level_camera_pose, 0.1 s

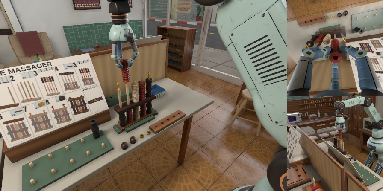R -84 204 585, 1 100 -1, -100 1 8, 28, tips 0 -21 146, 19 11 146, -19 11 146. Base. Camera 1360, -1 53 85, 100 2 0
R479551396501600499400501508028t500500500i500500500m500500500 B500500500

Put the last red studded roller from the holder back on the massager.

R479552396499600500400499508013t500512495i486491493m515491493
